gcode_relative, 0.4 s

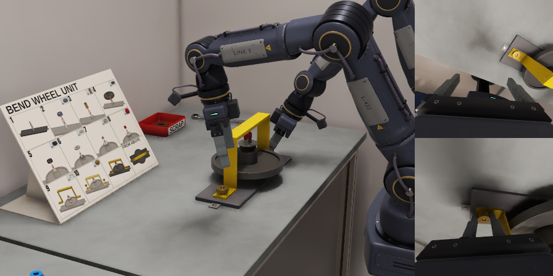R 512 -151 896, 46 11 -88, -25 97 -1, 29. L 456 259 1033, -20 -7 -98, 34 -94 0, 110. Base. Camera -108 1465 1527, 43 -84 -33, -89 -45 -1

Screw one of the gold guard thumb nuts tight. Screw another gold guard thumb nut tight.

T1 G91 G1 X0.4 Y0.3 Z-0.2 A0.0 B0.0 C0.0 S20.0
T2 G91 G1 X-4.7 Y9.0 Z-9.6 A0.3 B-1.3 C0.0 S110.0
